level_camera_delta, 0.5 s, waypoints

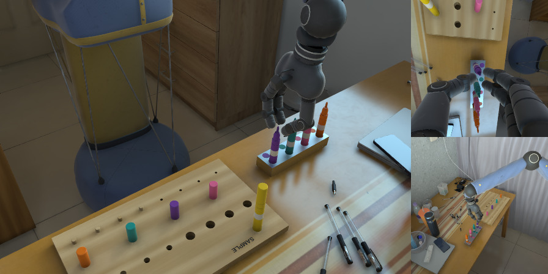R 175 541 703, -14 99 9, -56 -15 81, 11, tips 0 -18 177, 15 17 178, -15 16 178. Base. Camera 686, 0 64 77, 100 0 0

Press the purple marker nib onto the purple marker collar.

R500500500500500500489t500506500i500493500m500495500 B500500500
